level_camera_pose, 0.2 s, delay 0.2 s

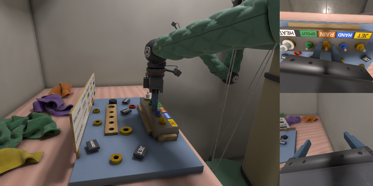R 115 23 1061, -91 37 18, 5 -34 94, 110. L 59 241 573, 0 100 0, -3 0 -100, 29. Camera 322, 0 31 95, 100 -1 0
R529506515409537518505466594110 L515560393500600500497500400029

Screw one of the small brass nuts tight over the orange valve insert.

L515560393500600500433500426022
